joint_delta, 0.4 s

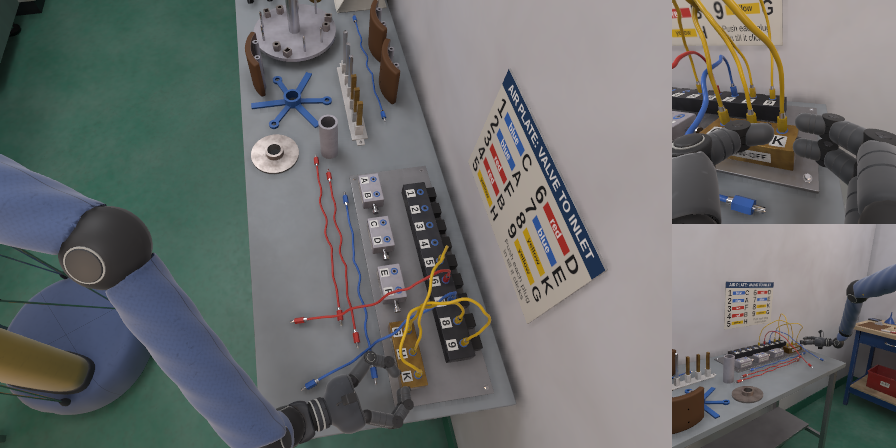R joints -30 71 -101 44 57 -60 -100, -105 -1241 75, 47 -86 -18, -88 -46 -7, 21, tips 0 -22 159, 15 21 160, -15 21 160. Torso joints 900. Base. Camera -252 -1130 1041, 46 7 -88, 13 -99 -1

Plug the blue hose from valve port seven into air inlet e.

R492543471587562522457499t500500500i500500500m500499500 B500500500
